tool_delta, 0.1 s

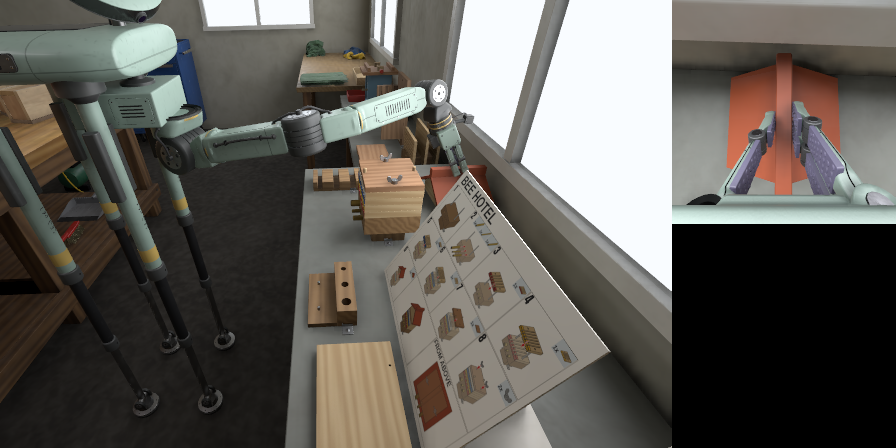R 359 450 965, 47 88 4, 8 0 -100, 20. Base. Camera 568, -1 56 83, 100 2 0

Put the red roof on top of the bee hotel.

R520494455500500500480 B500500500
